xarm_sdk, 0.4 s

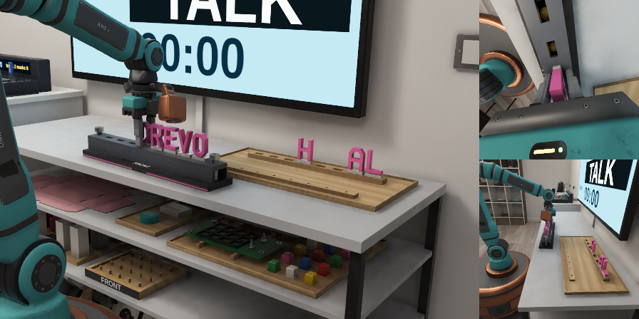R 393 246 75, 0 0 -100, 89 45 0, 28. Base. Camera 14 -1197 416, 40 88 -25, 91 -41 3
arm.set_servo_cartesian([393.2, 246.3, 74.7, -179.8, 0.1, 116.8])
arm.set_gripper_position(213)
base.move(0.0, 0.0, 0.0)

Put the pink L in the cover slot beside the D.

arm.set_servo_cartesian([393.0, 246.5, 130.2, -179.8, 0.2, 116.8])
base.move(-0.1, 0.1, 0.0)
